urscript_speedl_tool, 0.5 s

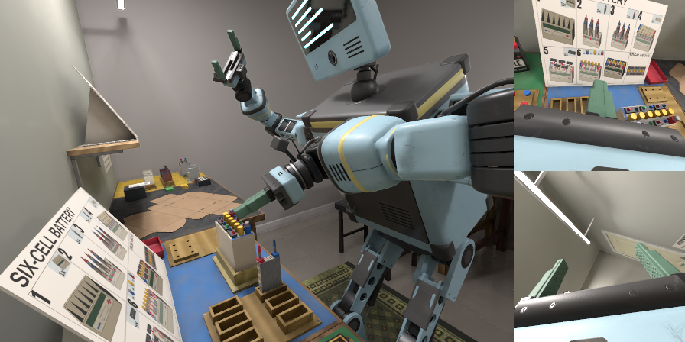R -85 -216 846, -19 -54 -82, -46 79 -40, 110. L -49 185 467, -89 43 -16, -18 0 98, 0. Base. Camera 408, -2 22 98, 100 10 0

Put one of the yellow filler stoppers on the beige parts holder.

speedl(in_tool([-0.056, 0.022, -0.019, -0.10, -0.30, -1.03]), a=5) # right
rq_move(0) # right
speedl(in_tool([0.000, 0.000, 0.000, 0.00, 0.00, 0.00]), a=5) # left
rq_move(255) # left
set_base([0.000, 0.000, 0.000])
